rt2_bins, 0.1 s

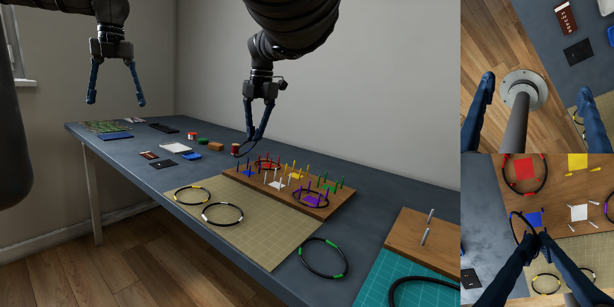R 690 -14 135, 0 0 -100, -23 -97 0, 3. L 480 338 210, 1 0 -100, 64 -77 0, 124. Camera 58 -290 301, 83 47 -31, 51 -86 8

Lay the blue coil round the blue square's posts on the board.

0 128 125 121 128 128 128 255 128 128 128 128 128 128 0
